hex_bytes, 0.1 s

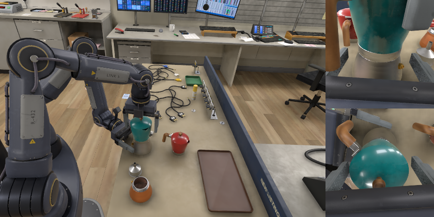R -63 516 616, -1 100 -1, 98 0 -17, 110. L -68 598 618, 83 12 -54, -54 0 -84, 110. Base. Camera 638, 3 56 82, 100 -5 0

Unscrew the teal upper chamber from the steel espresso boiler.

7FF7FE83980080080000080B7F58028008028105D1800800800
